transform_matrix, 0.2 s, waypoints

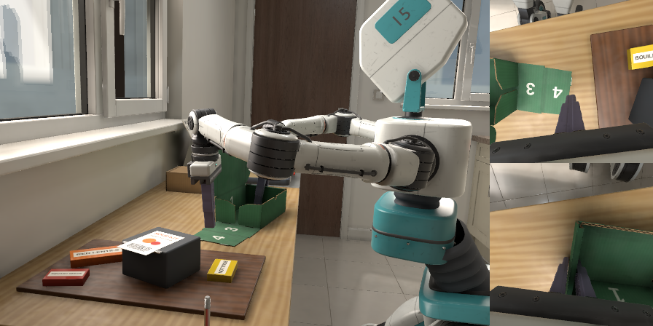R 543 -99 796, 16 2 -99, -5 100 2, 15. L 500 288 838, -3 -9 -100, -31 95 -7, 0. Base. Camera -40 1168 1163, 45 -88 -16, -89 -46 3
right matrix: -0.985 -0.049 0.165 0.543 -0.046 0.999 0.023 -0.099 -0.166 0.015 -0.986 0.796; gripper: 0.015
left matrix: -0.950 -0.312 -0.034 0.500 -0.308 0.947 -0.089 0.288 0.060 -0.073 -0.995 0.838; gripper: 0.000
base: 0.000 0.000 0.000

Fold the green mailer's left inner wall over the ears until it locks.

right matrix: -0.987 -0.048 0.157 0.542 -0.047 0.999 0.008 -0.102 -0.157 0.000 -0.988 0.783
left matrix: -0.997 -0.080 0.000 0.500 -0.080 0.997 -0.008 0.295 0.000 -0.008 -1.000 0.808
